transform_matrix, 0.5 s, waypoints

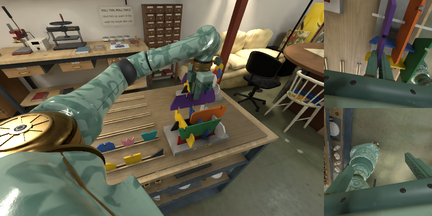R 354 -290 293, 0 0 -100, 0 -100 0, 110. L 523 276 212, -1 0 -100, -45 -89 1, 6. Base. Head 46 41. Camera 118 60 523, 52 54 -66, 72 -69 0
right matrix: 1.000 0.000 -0.001 0.354 0.000 -1.000 0.000 -0.290 -0.001 0.000 -1.000 0.293; gripper: 0.110
left matrix: 0.891 -0.455 -0.012 0.523 -0.455 -0.891 -0.004 0.276 -0.009 0.009 -1.000 0.212; gripper: 0.006
base: 0.000 0.000 0.000
head: 0.803 0.714

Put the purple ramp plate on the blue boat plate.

right matrix: 1.000 0.000 0.000 0.354 0.000 -1.000 0.000 -0.289 0.000 0.000 -1.000 0.293
left matrix: 0.896 -0.444 -0.006 0.524 -0.444 -0.896 -0.005 0.277 -0.003 0.007 -1.000 0.199; gripper: 0.000
